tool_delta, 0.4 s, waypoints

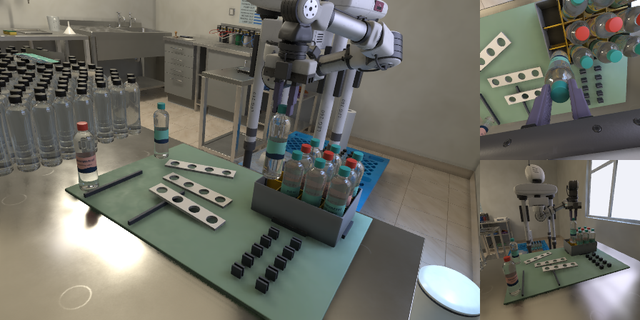R 128 209 748, 0 100 0, 83 0 -55, 25. Base. Camera 513, 5 43 90, 99 -11 0

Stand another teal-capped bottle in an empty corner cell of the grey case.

R500500545500500500476 B500500500
